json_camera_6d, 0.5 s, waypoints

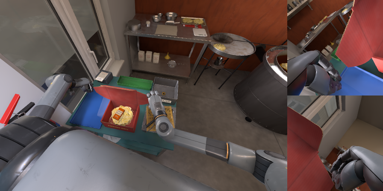R 36 20 636, -14 -18 97, -14 -97 -20, 0, tips 19 52 115, 25 61 122, 6 61 121, -15 71 121. L -384 -38 769, 4 52 85, -57 72 -41, 0, tips 17 -38 124, 24 -52 125, 6 -51 124, -13 -51 121. Base. Head 22 55. Camera 797, 0 -57 -82
{"right": {"position": [0.036, 0.020, 0.636], "rotation": [-0.980, 0.162, -0.115, -0.137, -0.971, -0.197], "gripper": 0.000, "thumb": [0.019, 0.052, 0.115], "index": [0.025, 0.061, 0.122], "middle": [0.006, 0.061, 0.121], "ring": [-0.015, 0.071, 0.121]}, "left": {"position": [-0.384, -0.038, 0.769], "rotation": [0.822, 0.466, -0.327, -0.567, 0.716, -0.406], "gripper": 0.000, "thumb": [0.017, -0.038, 0.124], "index": [0.024, -0.052, 0.125], "middle": [0.006, -0.051, 0.124], "ring": [-0.013, -0.051, 0.121]}, "base": [0.000, 0.000, 0.000], "head": [0.382, 0.959]}

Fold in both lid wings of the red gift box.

{"right": {"position": [0.099, 0.040, 0.688], "rotation": [-0.977, 0.173, -0.123, -0.202, -0.934, 0.295], "gripper": 0.002, "thumb": [0.017, 0.040, 0.124], "index": [0.025, 0.058, 0.125], "middle": [0.006, 0.057, 0.124], "ring": [-0.014, 0.063, 0.121]}, "left": {"position": [-0.383, -0.052, 0.777], "rotation": [0.799, 0.495, -0.341, -0.599, 0.705, -0.379], "gripper": 0.001, "thumb": [0.018, -0.043, 0.123], "index": [0.024, -0.049, 0.124], "middle": [0.006, -0.050, 0.125], "ring": [-0.012, -0.051, 0.121]}, "base": [0.000, 0.000, 0.000], "head": [0.382, 0.959]}
